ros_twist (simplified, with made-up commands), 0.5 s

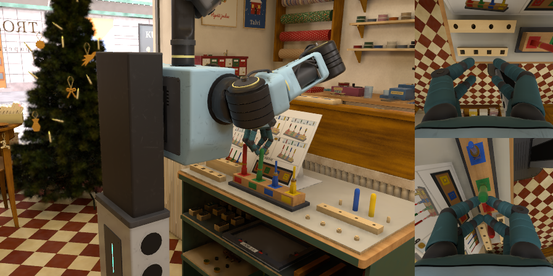R 402 59 156, 0 0 -100, -98 20 0, 6, tips 18 -12 130, 19 10 130, -19 6 128, -19 -7 128. L 371 282 194, 0 -1 -100, 0 -100 1, 30, tips 18 23 131, 19 -23 131, -19 -23 131, -19 23 131. Base. Camera -482 -801 481, 59 77 -23, 79 -61 1

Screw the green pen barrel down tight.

right_twist: {linear: {x: 0.023, y: -0.026, z: -0.001}, angular: {x: 0.00, y: 0.00, z: -1.94}}
right_gripper: {position: 0.000}
right_thumb: {thumb_x: 0.000, thumb_y: 0.000, thumb_z: 0.000}
right_index: {index_x: 0.000, index_y: 0.001, index_z: 0.002}
right_middle: {middle_x: 0.000, middle_y: 0.000, middle_z: 0.000}
right_ring: {ring_x: 0.000, ring_y: 0.002, ring_z: -0.001}
left_twist: {linear: {x: 0.000, y: 0.000, z: 0.000}, angular: {x: 0.00, y: 0.00, z: 0.00}}
left_gripper: {position: 0.030}
left_thumb: {thumb_x: 0.000, thumb_y: 0.000, thumb_z: 0.000}
left_index: {index_x: 0.000, index_y: 0.000, index_z: 0.000}
left_middle: {middle_x: 0.000, middle_y: 0.000, middle_z: 0.000}
left_ring: {ring_x: 0.000, ring_y: 0.000, ring_z: 0.000}
cmd_vel: {linear: {x: 0.000, y: 0.000}, angular: {z: 0.000}}
